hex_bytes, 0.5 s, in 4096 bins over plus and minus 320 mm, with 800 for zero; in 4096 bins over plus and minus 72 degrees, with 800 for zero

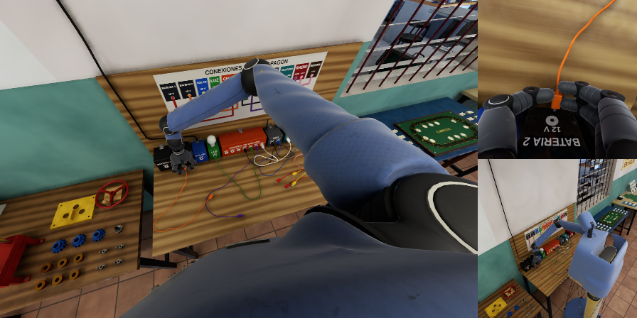R -332 849 523, -6 100 -4, -94 -7 -34, 7, tips 0 -17 158, 15 10 160, -15 15 160. Base. Head -20 54. Camera 884, 0 81 58, 100 0 0

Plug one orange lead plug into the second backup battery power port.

7D57F47F9824801800FFF800800800800800800800806803800800800800800
